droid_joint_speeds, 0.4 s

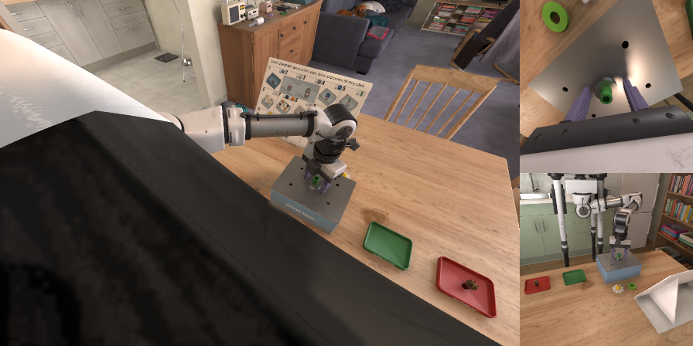R joints -82 101 89 124 -100 -84 -24, 616 134 102, 1 0 -100, -31 -95 0, 58. Torso joints 553. Base. Camera 230 47 589, 49 39 -78, 62 -78 0

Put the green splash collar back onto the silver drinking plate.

[0.02, 0.05, -0.13, -0.07, -0.12, -0.09, 0.04, 0.39, 0.000, 0.000, 0.000, 0.000]
